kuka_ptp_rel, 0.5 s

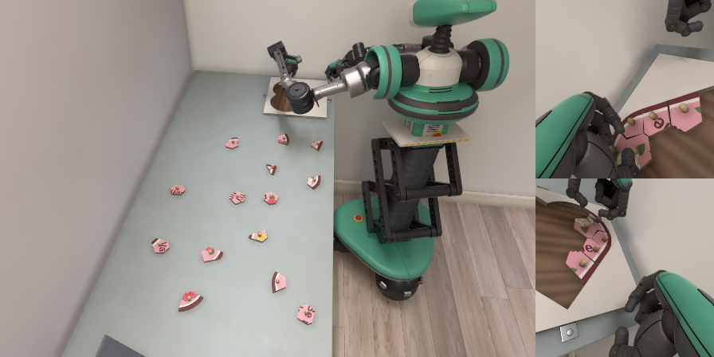R joints 85 -11 -89 85 43 -77 69, 401 262 887, 0 1 -100, 86 51 0, 10, tips 17 29 106, 18 65 108, 7 43 74, -10 40 66, -22 39 59. L joints 1 70 15 93 96 -71 -46, 463 459 886, 0 0 -100, -76 66 -1, 10, tips 18 -29 107, 18 -65 108, 6 -43 74, -10 -40 66, -22 -39 59. Torso joints 224. Base. Camera -1242 809 1942, 70 -10 -70, -14 -99 0

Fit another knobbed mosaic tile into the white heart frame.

R: PTP_REL {A1 0.16, A2 -0.60, A3 -0.14, A4 0.20, A5 -0.25, A6 -0.64, A7 0.54}
L: PTP_REL {A1 -2.12, A2 -0.88, A3 2.90, A4 0.64, A5 -0.30, A6 -0.53, A7 -0.23}
L: GRIP(10.7)
SET_base({forward -10.1, left 4.3, turn_left 1.48})
